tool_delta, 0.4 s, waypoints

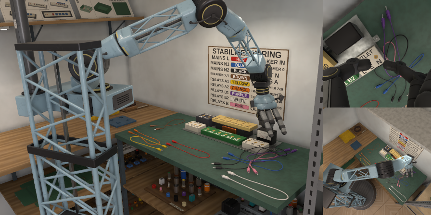R 489 545 1371, 13 99 -6, 8 -7 -99, 25, tips 0 -25 158, 30 125 157, 0 23 160, -30 124 157. Camera 1505, -1 29 96, 100 5 0

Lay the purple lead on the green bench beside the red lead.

R581523562501506502501t500500500i500499500m500500500r500500501
